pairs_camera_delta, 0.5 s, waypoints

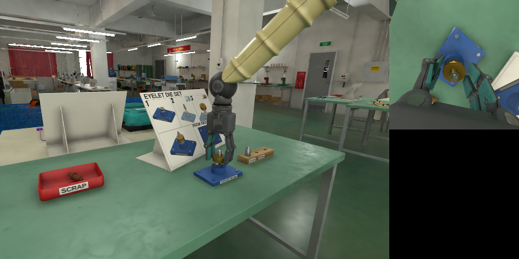R 83 88 700, -2 97 25, -85 -15 50, 54. Base. Camera 334, 3 -97 -26

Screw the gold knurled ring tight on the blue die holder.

position x=+0 y=+0 z=+1 rotation rx=+1.6 ry=-61.6 rz=-16.3 | base forward=+0 left=+0 turn_left=+0.1
